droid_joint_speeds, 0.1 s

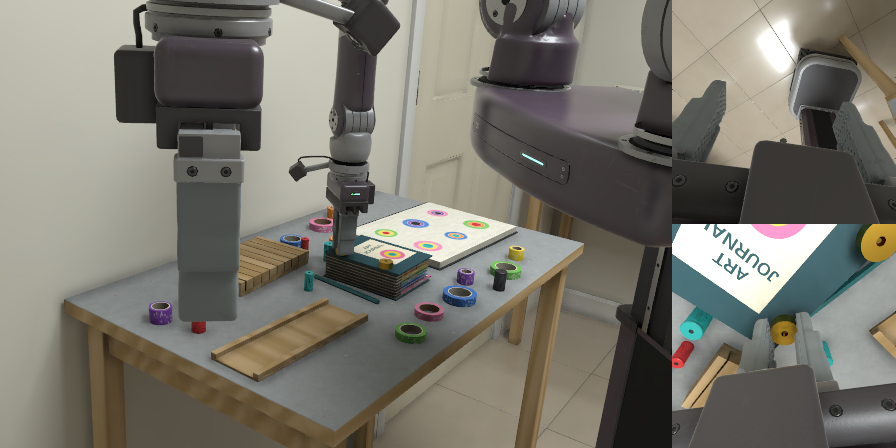R joints 58 51 41 87 18 1 97, 229 -460 67, 0 0 -100, -11 99 0, 22. L joints 20 35 -1 99 0 47 -20, 465 339 361, 0 0 -100, 0 -100 0, 94. Torso joints 878. Base. Camera 466 727 515, -17 -93 -32, -98 16 6

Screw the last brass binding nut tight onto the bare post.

[0.01, -0.11, 0.21, -0.12, 0.38, 0.01, 0.32, 0.87, 0.00, 0.00, 0.00, 0.00, 0.00, 0.00, 0.00, 0.00, 0.000, 0.000, 0.000, 0.00]
